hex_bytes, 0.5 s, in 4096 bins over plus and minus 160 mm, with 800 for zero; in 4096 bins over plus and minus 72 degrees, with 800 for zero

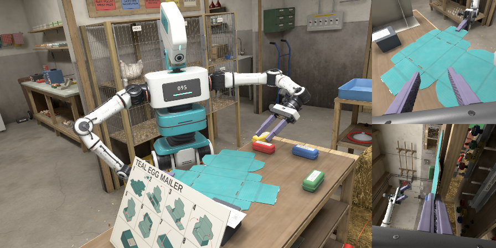R -135 659 1113, 95 -1 -31, 0 100 -1, 2. L 298 498 1115, -76 57 -31, -37 0 93, 60. Base. Camera 671, -4 34 94, 99 10 0

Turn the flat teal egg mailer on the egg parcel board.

AE58056C17F861B808FFA80080080080080080087F800800800
